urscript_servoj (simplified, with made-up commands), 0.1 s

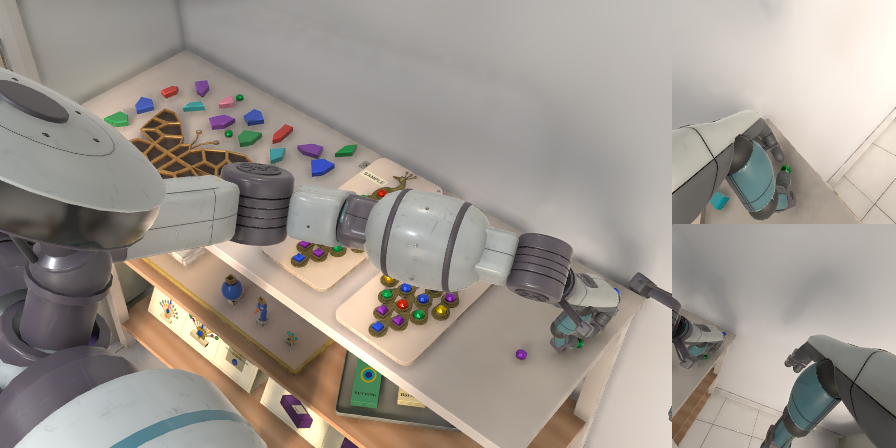R joints -22 112 44 113 73 -52 51, 719 -381 264, 0 0 -100, 100 0 0, 119, tips 21 -14 152, 30 130 154, 6 130 155. L joints 88 11 -75 78 29 -73 60, 836 -144 10, 0 0 -100, -99 11 0, 8, tips 24 -38 133, 26 -78 135, 9 -55 93. Torso joints 448. Base. Camera 2 -543 1083, 45 56 -69, 77 -64 -1
right: servoj([-0.3879, 1.9629, 0.7746, 1.9744, 1.2685, -0.9006, 0.8896])
right: rq_move(0)
right: set_thumb([0.021, -0.014, 0.152])
right: set_index([0.030, 0.130, 0.154])
right: set_middle([0.006, 0.130, 0.155])
left: servoj([1.5331, 0.1906, -1.3024, 1.3607, 0.5132, -1.2674, 1.0498])
left: rq_move(237)
left: set_thumb([0.024, -0.038, 0.133])
left: set_index([0.026, -0.078, 0.135])
left: set_middle([0.009, -0.055, 0.093])
set_torso([0.448])
set_base([0.000, 0.000, 0.0000])

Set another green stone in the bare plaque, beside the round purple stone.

left: servoj([1.5265, 0.1875, -1.3029, 1.3549, 0.5041, -1.2658, 1.0579])
left: rq_move(245)
left: set_index([0.027, -0.073, 0.135])
left: set_middle([0.009, -0.054, 0.092])
set_base([0.000, 0.000, -0.0001])
